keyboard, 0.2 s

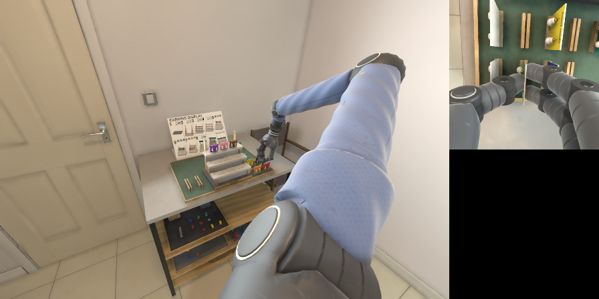R 245 585 930, -21 98 3, -45 -12 88, 0, tips 0 -9 175, 15 9 177, -15 9 177. Base. Head -62 28. Camera 653, 0 48 88, 100 0 0

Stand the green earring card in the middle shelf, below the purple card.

> s1
